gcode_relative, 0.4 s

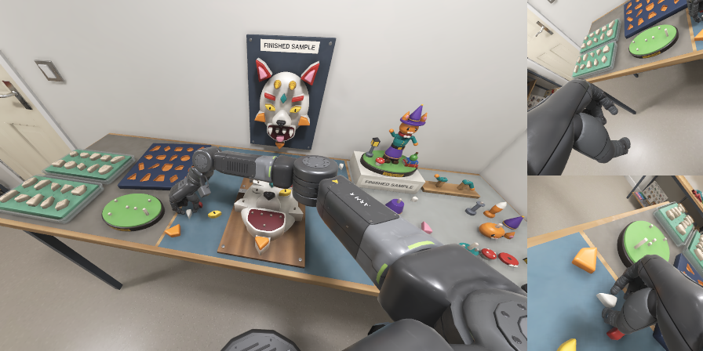R 549 71 17, 0 0 -100, 12 99 0, 12, tips 15 28 124, 15 66 125, 6 44 75, -10 40 66, -21 39 59. L 274 419 224, 0 0 -100, -100 0 0, 24, tips 15 -20 124, 15 -74 125, 6 -44 74, -10 -40 66, -21 -39 59. Base. Camera 90 -27 550, 69 -27 -68, -35 -94 2

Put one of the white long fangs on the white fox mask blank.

T1 G91 G1 X0.0 Y0.0 Z0.0 A0.0 B0.0 C0.0 S4.4
T1 M100 (thumb) 0.0 5.0 -0.1
T1 M100 (index) 0.8 -5.8 -0.1
